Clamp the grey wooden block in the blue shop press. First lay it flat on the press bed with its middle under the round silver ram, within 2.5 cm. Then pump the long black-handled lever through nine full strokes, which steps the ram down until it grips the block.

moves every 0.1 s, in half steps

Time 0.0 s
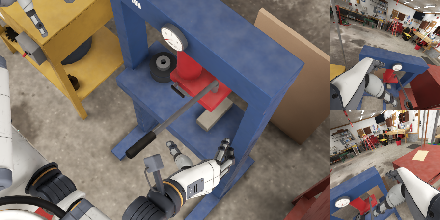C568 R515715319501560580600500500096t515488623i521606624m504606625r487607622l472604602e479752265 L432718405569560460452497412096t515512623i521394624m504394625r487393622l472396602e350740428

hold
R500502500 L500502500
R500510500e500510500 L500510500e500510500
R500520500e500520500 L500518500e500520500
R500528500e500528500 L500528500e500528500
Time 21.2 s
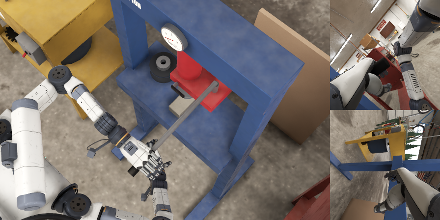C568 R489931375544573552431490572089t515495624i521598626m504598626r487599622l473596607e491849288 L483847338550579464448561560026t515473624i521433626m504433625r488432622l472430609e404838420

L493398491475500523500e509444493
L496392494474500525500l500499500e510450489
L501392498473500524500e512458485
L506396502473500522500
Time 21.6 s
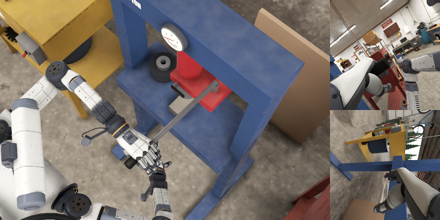C568 R489931375544573552431490572089t515495624i521598626m504598626r487599622l473596607e491849288 L481824336536578450437560548026t515474624i521433626m504433625r488432622l472430609e406826417

L508404507476500521500
L506432506481500517500
L500490500497500503500
L496550494510500491500
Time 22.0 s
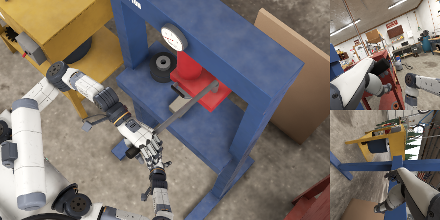C568 R489931376544573552431490572089t515495624i521598626m504598626r487599622l473596607e491849288 L482810337529576442431559542026t515474624i521433626m504433625r488432622l472430609e409822414

L494588492517500482500
L496608494522500478500e484538522
L500618500525500477500e482540521
L505620504525500477500e486544516
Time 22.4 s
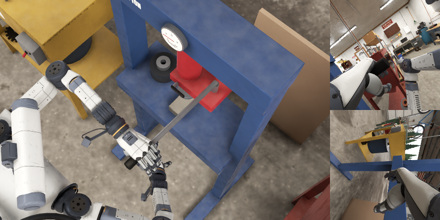C568 R489931376544573552431490572089t515495624i521598626m504598626r487599622l473596607e491849288 L481831336541579454440562551026t515474624i521433626m504433625r488432622l472430609e405829418

Re500500500 L511620510525500477500e490556511
L514616515524500479500
L517604519522500480500
L516580516515500486500
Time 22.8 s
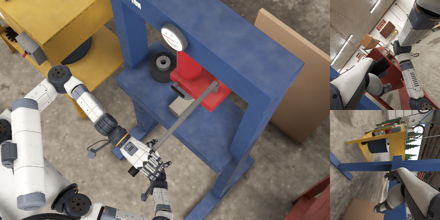C568 R489931376544573552431490572089t515495624i521598626m504598626r487599622l473596607e491849288 L483851338553578467450561562026t515474624i521433626m504433625r488432622l472430609e403840420

L504524506503500499500
L494464494488500511500
L489424488481500519500
L489406488477500524500
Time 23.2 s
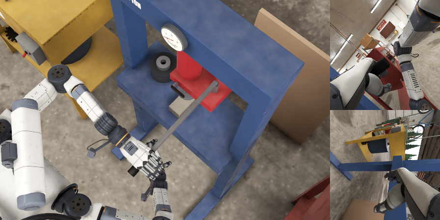C568 R489931375544573552431490572089t515495624i521598626m504598626r487599622l473596607e491849288 L483850338552578466449561561026t515474624i521433626m504433625r488432622l472430609e404837420

L493396491474498525500
L496394494473500524500
L501392498473500524500
L505396504475500523500
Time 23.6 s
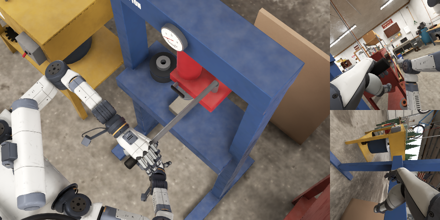C568 R489931376544573552431490572089t515495624i521598626m504598626r487599622l473596607e491849288 L481824336536578450437560548026t515474624i521433626m504433625r488432622l472430609e406826417

L506404506476500521500
L506428506481502517500e510472482
L502488501495502502500
L496548494508500490500
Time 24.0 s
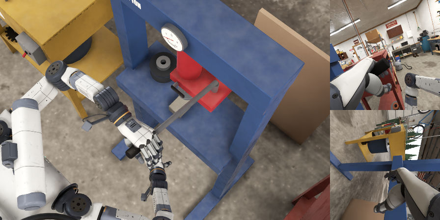C568 R489931376544573552431490572089t515495624i521598626m504598626r487599622l473596607e491849288 L482810337529576441431559542026t515474624i521433626m504433625r488432622l472430609e408821414

L494588492519498483500
L496610494522500478500
L500618500525500477500
L505620504525500477500e485544518
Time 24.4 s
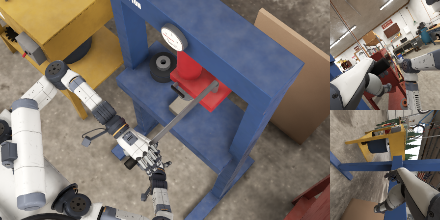C568 R489931376544573552431490572089t515495624i521598626m504598626r487599622l473596607e491849288 L481831336541579454440561552026t515474624i521433626m504433625r488432622l472430609e405828418

L509618510523500476500e489548513
L514614515522500478500e492562506
Re498504495 L515602518521500482500e493562502
L515584518516500484500e494550500
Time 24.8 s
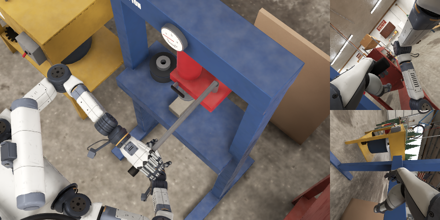C568 R489931376544573552431490572089t515495624i521598626m504598626r487599622l473596607e491849288 L484853339554578468451561563026t515474624i521433626m504433625r488432622l472430609e403839420

L511552510509500493500e496534499
L506522506e498516499
Le497508501
hold
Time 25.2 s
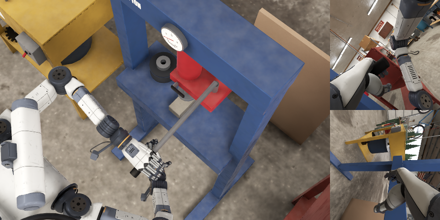C568 R489931375544573552431490572089t515495624i521598626m504598626r487599622l473596607e491849288 L485858340557577471453560565026t515474624i521433626m504433625r488432622l472430609e403842420

L503510503
L497486497494498506500
L491454490485498512500
L488422485479500518500
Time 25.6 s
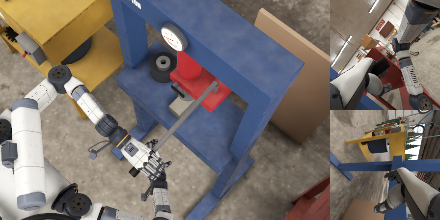C568 R489931376544573552431490572089t515495624i521598626m504598626r487599622l473596607e491849288 L484852339553578468450560562026t515474624i521433626m504433625r488432622l472430609e404839420

L488406485475500523500
L493394491473500524500
L496394494473500524500e508452488
L500394500475500523500e509460486
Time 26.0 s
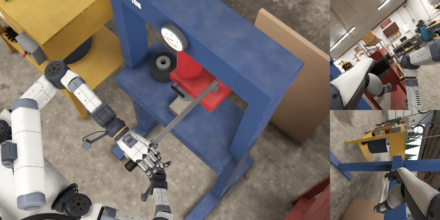C568 R489931376544573552431490572089t515495624i521598626m504598626r487599622l473596607e491849288 L481830336540579453439561551026t515474624i521433626m504433625r488432622l472430609e405826418

L505392504475500523500e513464481
L506408506476500519500e513472481
L506432506482500515500
L500492500497502503500
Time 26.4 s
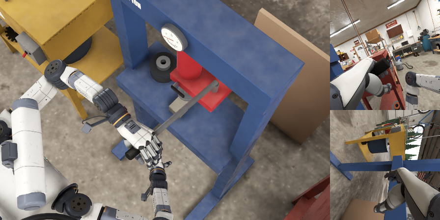C568 R489931376544573552431490572089t515495624i521598626m504598626r487599622l473596607e491849288 L482810337529576441430558541026t515474624i521433626m504433625r488432622l472430609e408819414

L494550492510500491500
L494588492517500482500
L496608494522500478500e481534525
L500618500525500477500e482532521
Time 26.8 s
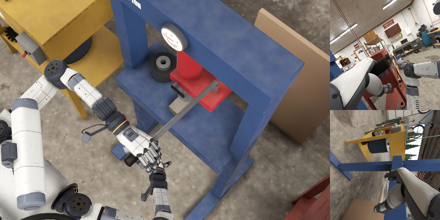C568 R489931376544573552431490572089t515495624i521598626m504598626r487599622l473596607e491849288 L481825336538578450437561549026t515474624i521433626m504433625r488432622l472430609e405825418

L505620504525500477500e488540515
Re501498503 L509620510523500476500
L514616515522500478500
L517600519521500482500
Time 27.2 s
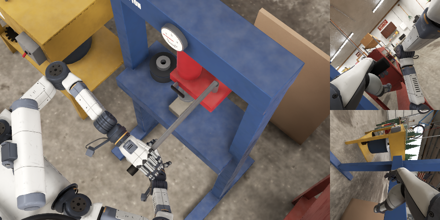C568 R489931376544573552431490572089t515495624i521598626m504598626r487599622l473596607e491849288 L483849338552578465449561560026t515474624i521433626m504433625r488432622l472430609e403834420

L516578516516500484500
L506522506503500497500
L494466494490500511500
L488426487481498519500
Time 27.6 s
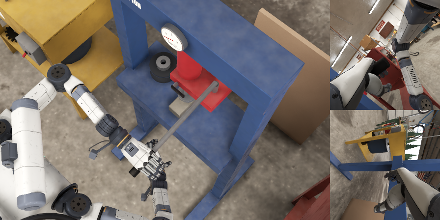C568 R489931376544573552431490572089t515495624i521598626m504598626r487599622l473596607e491849288 L484853339554578467451560562026t515474624i521433626m504433625r488432622l472430609e403836420

L488406487475500523500
L493396491474500525500
L496394494474500525500
L501392498473500524500
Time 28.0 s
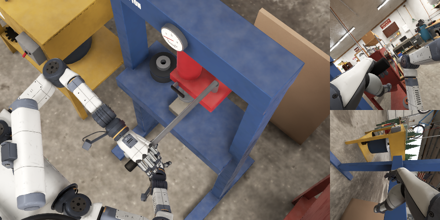C568 R489931376544573552431490572089t515495624i521598626m504598626r487599622l473596607e491849288 L481830336540579454439561551026t515474624i521433626m504433625r488432622l472430609e404824419

L505394504473500522500
L506404506476500521500
L506430506481500517500
L502488501495500502500
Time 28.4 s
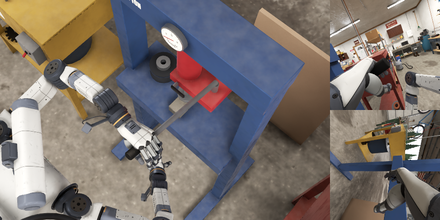C568 R489931376544573552431490572089t515495624i521598626m504598626r487599622l473596607e491849288 L482810337528576441430558541026t515474624i521433626m504433625r488432622l472430609e407819414

L494548492510500489500e492510512
L493590491519500483500e484522522
L496610494522500478500e484530522
L500618500525500477500e487536519
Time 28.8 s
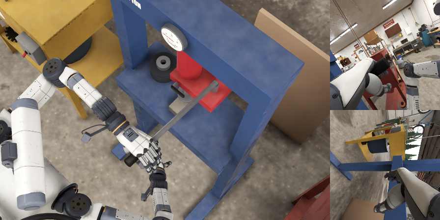C568 R489931376544573552431490572089t515495624i521598626m504598626r487599622l473596607e491849288 L481825336538578450437561549026t515474624i521433626m504433625r488432622l472430609e405823418

L505616504525500477500e491538514
L509616510522500478500
L514616515522500478500
L517602519522500480500
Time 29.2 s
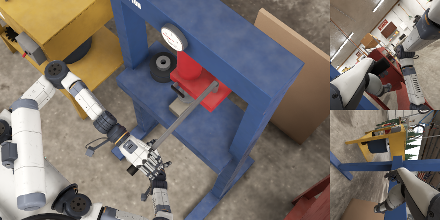C568 R489931375544573552431490572089t515495624i521598626m504598626r487599622l473596607e491849288 L483848338552578465448561560026t515474624i521433626m504433625r488432622l472430609e403833420

L516582516516500484500
L504524506503500499500
L494464494490500511500
L488422487481500519500
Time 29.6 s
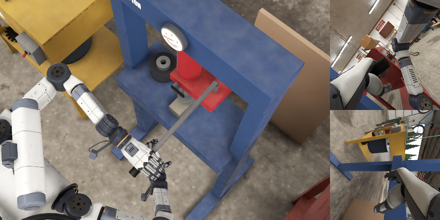C568 R489931376544573552431490572089t515495624i521598626m504598626r487599622l473596607e491849288 L484853339554578467450560562026t515474624i521433626m504433625r488432622l472430609e403835420

L488404487475500523500
L493396491474498525500
L496394494474500525500
L501388498473500524500
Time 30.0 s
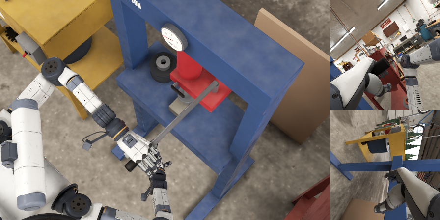C568 R489931376544573552431490572089t515495624i521598626m504598626r487599622l473596607e491849288 L481830336540579454439561551026t515474624i521433626m504433625r488432622l472430609e404822419

L506392502473500524500
L506404506476500521500
L506432506482502515500
L500490500495502502500e500498500
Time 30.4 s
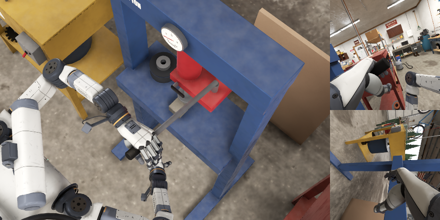C568 R489931376544573552431490572089t515495624i521598626m504598626r487599622l473596607e491849288 L482810337528576441430558542026t515474624i521433626m504433625r488432622l472430609e407818414

L494546494510500491500
L494588492519500483500
L496608494522500478500
L500616500523500476500e485528520
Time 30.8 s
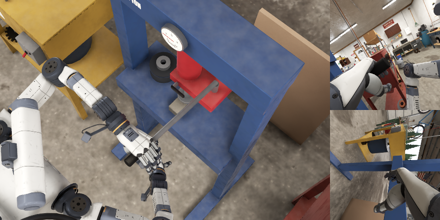C568 R489931376544573552431490572089t515495624i521598626m504598626r487599622l473596607e491849288 L481825336538578450438561549026t515474624i521433626m504433625r488432622l472430609e404822418

L505618504522500478500
L509620510525500477500
L514614515524500479500
L515602518521500482500
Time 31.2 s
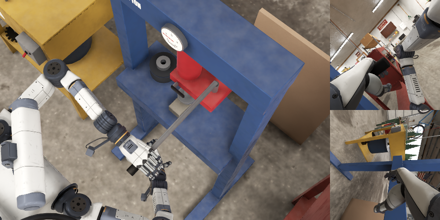C568 R489931376544573552431490572089t515495624i521598626m504598626r487599622l473596607e491849288 L483848338551578465449561560026t515474624i521433626m504433625r488432622l472430609e403830420

L516582516516500484500
L511552510
L506526506503498497500
hold
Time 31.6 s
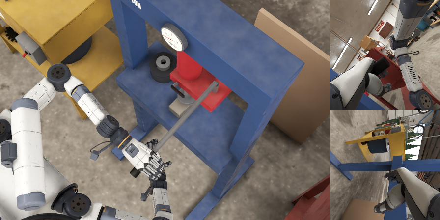C568 R489931376544573552431490572089t515495624i521598626m504598626r487599622l473596607e491849288 L485858340557577471453560565026t515474624i521433626m504433625r488432622l472430609e403838420

hold
L497486497491500507500
L491454490485500514500
L488420485479500518500
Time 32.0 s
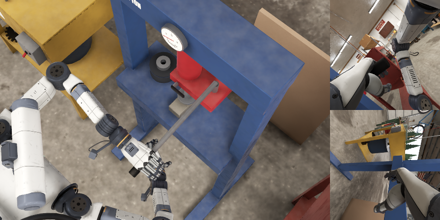C568 R489931376544573552431490572089t515495624i521598626m504598626r487599622l473596607e491849288 L484852339553578467450560562026t515474624i521433626m504433625r488432622l472430609e403833421

L489406488476500521500
L493396491473498522500
L496394494473498524500
L501390498473500524500
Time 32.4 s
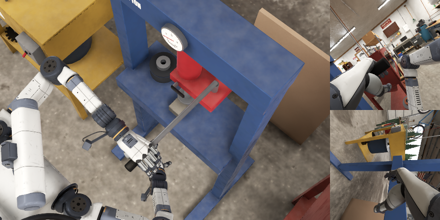C568 R489931376544573552431490572089t515495624i521598626m504598626r487599622l473596607e491849288 L481829336540579453439561550026t515474624i521433626m504433625r488432622l472430609e403821419

L505394504475502523500e513476481
L506408506478502520500
L507432505482500515500
L500488500495500502500
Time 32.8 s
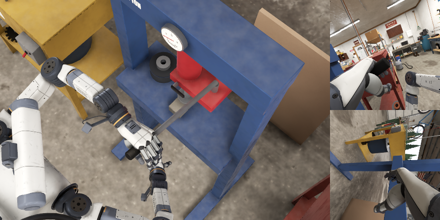C568 R489931376544573552431490572089t515495624i521598626m504598626r487599622l473596607e491849288 L482810337529576441430559541026t515474624i521433626m504433625r488432622l472430609e406816415

L494548494510500491500
L493590491519500483500
L496610494522500478500e485520520
L500614500523500476500
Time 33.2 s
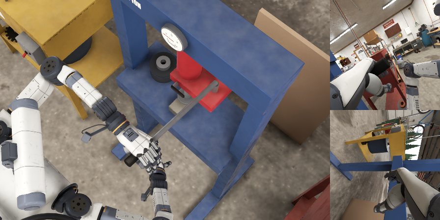C568 R489931376544573552431490572089t515495624i521598626m504598626r487599622l473596607e491849288 L481825336538578450437561549026t515474624i521433626m504433625r488432622l472430609e404819418

L505620504525500477500
L509620510525500477500
L514616515524500479500
L517604519521500482500
